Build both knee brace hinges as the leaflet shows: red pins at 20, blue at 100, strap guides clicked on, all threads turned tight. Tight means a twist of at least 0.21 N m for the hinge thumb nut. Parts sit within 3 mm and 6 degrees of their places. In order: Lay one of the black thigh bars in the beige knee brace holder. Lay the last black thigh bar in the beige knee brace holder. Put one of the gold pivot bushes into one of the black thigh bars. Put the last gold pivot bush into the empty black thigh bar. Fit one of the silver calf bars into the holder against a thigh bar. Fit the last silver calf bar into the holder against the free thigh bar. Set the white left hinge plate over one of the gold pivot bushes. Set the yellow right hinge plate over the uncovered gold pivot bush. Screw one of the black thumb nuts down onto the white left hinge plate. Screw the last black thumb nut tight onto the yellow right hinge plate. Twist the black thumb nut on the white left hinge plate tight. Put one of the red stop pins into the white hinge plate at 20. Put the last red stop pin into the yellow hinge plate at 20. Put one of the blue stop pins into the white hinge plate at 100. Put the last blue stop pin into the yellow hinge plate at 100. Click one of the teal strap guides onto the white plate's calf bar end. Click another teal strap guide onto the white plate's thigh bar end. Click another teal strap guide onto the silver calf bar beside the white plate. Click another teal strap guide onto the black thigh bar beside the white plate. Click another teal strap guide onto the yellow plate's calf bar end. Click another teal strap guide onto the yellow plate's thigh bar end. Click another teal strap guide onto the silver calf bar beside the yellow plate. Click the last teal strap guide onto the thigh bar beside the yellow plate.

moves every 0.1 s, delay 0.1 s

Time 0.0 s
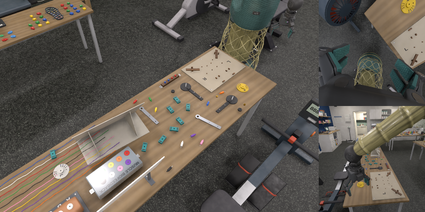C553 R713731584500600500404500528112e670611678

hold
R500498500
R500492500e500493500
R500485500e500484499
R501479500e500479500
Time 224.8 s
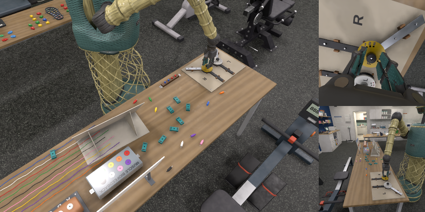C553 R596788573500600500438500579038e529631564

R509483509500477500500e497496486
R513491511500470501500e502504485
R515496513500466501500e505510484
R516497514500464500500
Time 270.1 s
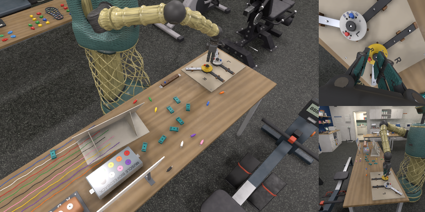C553 R597780576501600500475500403022e519651517

R443501468500512501500e474471476
R444501469500512501500e474472478
R444500469500512501500e473473480
R444500469500512501500e473474483
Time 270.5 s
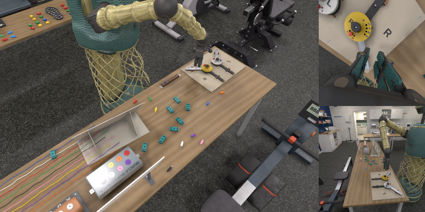C553 R572780563502600500458501409022e507637507

R444500469500512501500e473475485
R444500469500513501500e474475487
R444501469500513501500e474476489
R444501469500512501500e475477492
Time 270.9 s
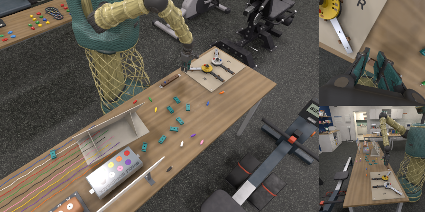C553 R547780550501600500441501419022e495625501

R445500469500511502500e476479494
R452500473499510501500e480482496
R461503479499509501500e486488499
R474511486500506501500e499497503
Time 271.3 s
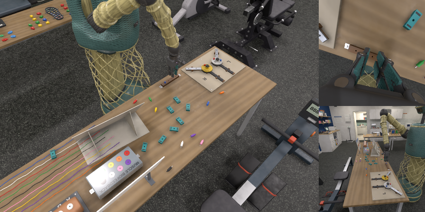C553 R523780537501600501429501430022e485616498

R486518491500503501500e512506507
R494519496e517510508
R499515499e515510507
R500508501499500500500e509506504
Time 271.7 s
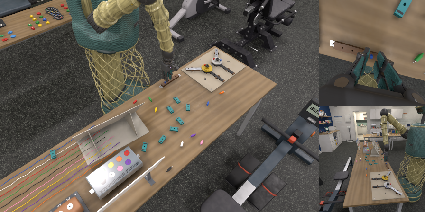C553 R516787533500600501424501434022e487616500

R500502501e503502502
Re500500501
R500500500
hold
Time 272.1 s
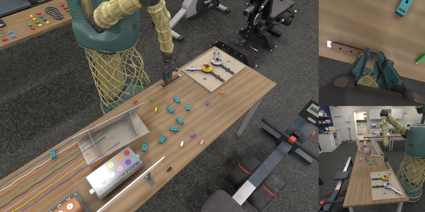C553 R516789533500600500424500435022e489618501

hold
R499504500
R499509499
R499515499
R499519499
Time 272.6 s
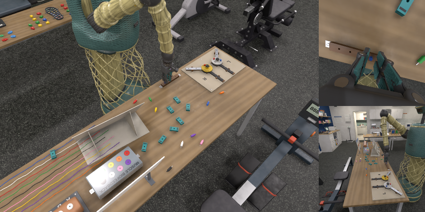C553 R515791533500600500424500434022e491620502

R500517500
R500512500
R500505500
hold
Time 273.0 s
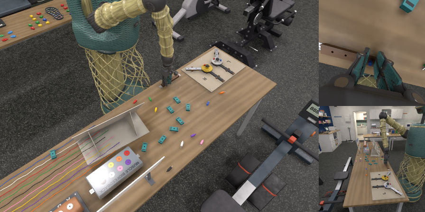C553 R515798533500600500424500434022e496626501

hold
R500500501500500500478
hold
hold
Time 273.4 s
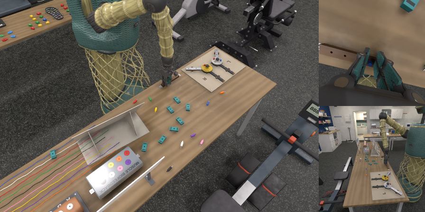C553 R515798533500600500424500434016e496626500

hold
hold
hold
R500493500
R500485500
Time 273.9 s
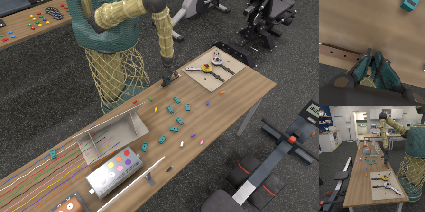C553 R515798533500600500424500434010e496626500

R502474501500502500500
R506466502500504500500
R515467504500508500500e476480493
R525473507500513501500e482491488
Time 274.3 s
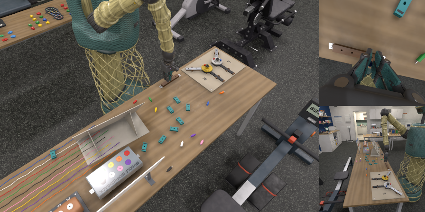C553 R517786533501600500422500438010e490616503

R538485509500520501500e499502496
R550494512500526500500e513509506
R557499515500529500500e522513513
R559500515500531499500e525513518
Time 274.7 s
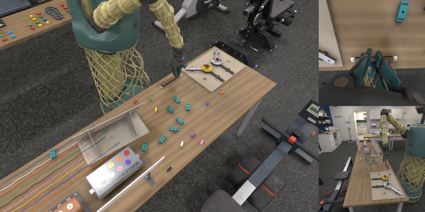C553 R536780537499600500406499467010e488616502

R559500514500531499500
R556500514500530499500
R548500513500525499500e521512520
R538500511500520499500e516510515
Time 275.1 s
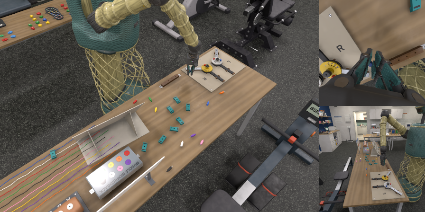C553 R561780543499600500401499512010e499623510

R525500506500513499500
R515500502500508499500
R507500501
hold
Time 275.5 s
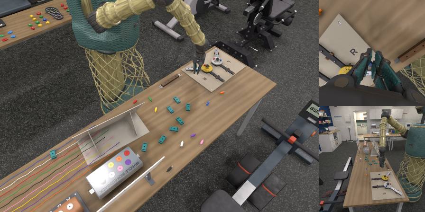C553 R571780545500600500405500530010e505626515

hold
hold
B500500505
B500500519
R501500502 B500500535
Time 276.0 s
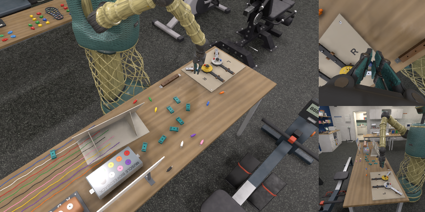C553 R571780546500600501404500530010e506626516

B500500544
B500500541
B500500527
hold
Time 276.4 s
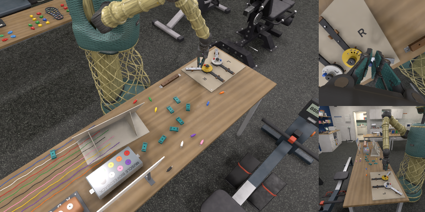C553 R580780565500600500402500518010e518626527

R498499497
hold
hold
hold
